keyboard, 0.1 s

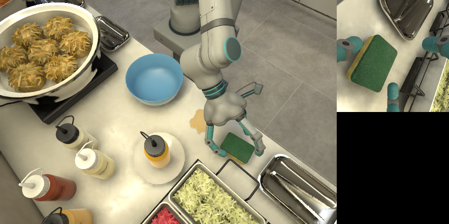R 192 588 164, 47 64 -60, -48 -38 -79, 104, tips 0 -63 178, 53 31 179, -53 31 179. Camera 658, -4 90 42, 100 5 0

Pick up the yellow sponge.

> d1 f7 s1 x16 thumb 0 7 -1 index -7 -5 -2 middle 7 -5 -2
